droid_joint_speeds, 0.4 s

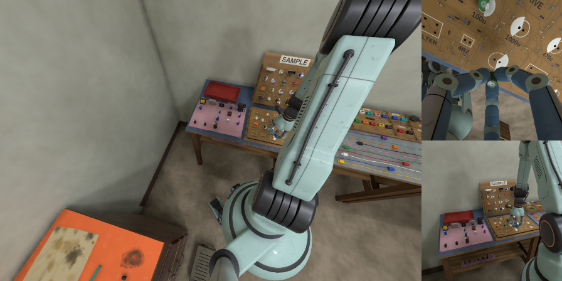R joints 58 32 123 20 23 61, 188 -349 61, 0 1 -100, -74 -68 -1, 8, tips 0 -11 146, 11 6 146, -10 6 146. Torso joints 268. Base. Head -32 61. Camera 29 175 728, 41 -26 -87, -53 -85 0

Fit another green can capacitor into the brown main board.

[0.56, 0.19, -0.30, -0.05, 0.18, -0.50, 1.00, 0.000, 0.000, 0.000, 0.000, 0.000, 0.000, 0.000, 0.000, 0.000, 0.000, 0.000, 0.000, 0.000, 0.00, 0.00]
